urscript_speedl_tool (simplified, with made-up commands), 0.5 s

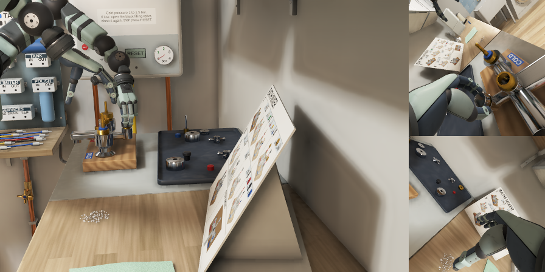R -257 184 1021, 0 100 0, 99 0 15, 81, tips 13 -10 103, 18 89 104, 3 90 105, -11 90 102. L -249 326 1395, 0 100 0, -40 0 92, 31, tips 13 -17 105, 20 -61 106, 5 -61 105, -9 -34 55. Base. Camera 433, -1 26 97, 100 2 0

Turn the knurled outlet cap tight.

right: speedl(in_tool([-0.001, 0.000, 0.000, 0.00, 0.00, 0.00]), a=5)
right: rq_move(0)
right: set_thumb([0.000, 0.000, 0.000])
right: set_index([0.000, 0.000, 0.000])
right: set_middle([0.000, 0.000, 0.000])
right: set_ring([0.000, 0.000, 0.000])
left: speedl(in_tool([0.000, -0.001, -0.001, 0.00, 0.01, -0.53]), a=5)
left: rq_move(222)
left: set_thumb([0.004, -0.029, -0.007])
left: set_index([-0.001, 0.014, -0.003])
left: set_middle([-0.002, 0.015, -0.005])
left: set_ring([0.000, 0.000, -0.004])
set_base([0.000, 0.000, 0.000])
